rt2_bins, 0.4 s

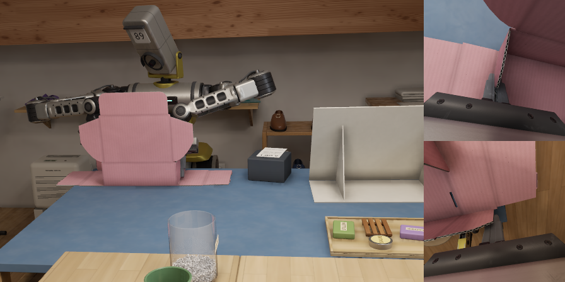R 357 -183 25, 4 1 -100, 5 -100 0, 0. L 455 132 19, 45 2 -89, 3 -100 0, 2. Base. Camera 2056 504 537, -96 -16 -24, -15 99 -4

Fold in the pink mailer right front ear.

0 160 137 127 128 132 128 255 128 128 128 128 128 128 255 128 128 128
